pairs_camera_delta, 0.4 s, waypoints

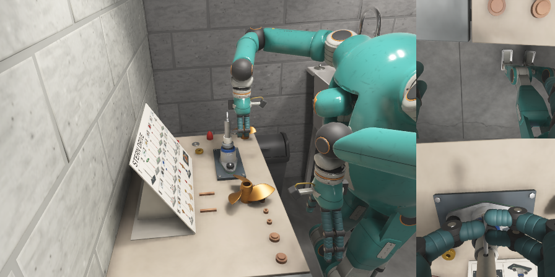R 119 -13 1131, 5 88 47, 7 47 -88, 0, tips 0 -9 129, 12 7 130, -12 7 130. L 260 209 735, 6 88 48, -5 -47 88, 126, tips 0 75 145, 12 -74 147, -12 -74 147. Base. Camera 1453, -5 -88 -47

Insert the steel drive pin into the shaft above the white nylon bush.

R: position x=-4 y=+0 z=+0 rotation rx=+0.3 ry=-0.2 rz=+0.4 thumb thumb_x=+0 thumb_y=+4 thumb_z=-3 index index_x=+0 index_y=-4 index_z=-2 middle middle_x=+0 middle_y=-4 middle_z=-2 | L: position x=+0 y=+0 z=+0 rotation rx=-0.1 ry=+0.0 rz=+0.2 | base forward=+1 left=-1 turn_left=+0.0
